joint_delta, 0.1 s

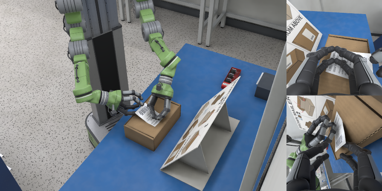R joints 22 -18 79 35 99 -107 132, 575 -155 127, 41 81 -42, -20 -37 -91, 34, tips 18 -23 147, 18 28 148, -18 23 147, -18 -23 147. L joints -19 10 53 40 51 -73 67, 670 -123 111, 45 -63 -63, -84 -55 -5, 0, tips 19 7 146, 18 -6 146, -18 -6 145, -18 7 145. Torso joints 760. Base. Camera 1448 -646 1180, -61 36 -71, 55 83 -5

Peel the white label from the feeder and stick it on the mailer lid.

R508488510505506489506498t500500500i500499499m500500500r500500500 L500500496498498502498501t500497499i500504499m500503499r500497499 B500500500
